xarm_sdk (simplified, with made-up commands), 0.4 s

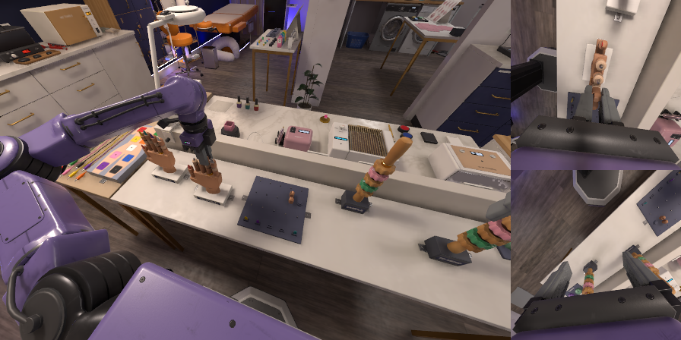R 320 -300 395, 0 0 -100, 50 87 0, 94. L 439 309 209, 0 -1 -100, 100 4 0, 17. Base. Camera 123 26 617, 61 22 -76, 34 -94 0
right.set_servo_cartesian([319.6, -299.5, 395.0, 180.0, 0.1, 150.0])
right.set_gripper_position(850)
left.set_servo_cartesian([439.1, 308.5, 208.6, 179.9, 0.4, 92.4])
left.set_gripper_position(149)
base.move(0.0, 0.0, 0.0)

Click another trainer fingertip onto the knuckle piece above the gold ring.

right.set_servo_cartesian([319.7, -299.4, 394.8, 180.0, 0.0, 150.0])
left.set_servo_cartesian([439.3, 308.5, 209.5, 179.9, 0.4, 92.4])
left.set_gripper_position(285)
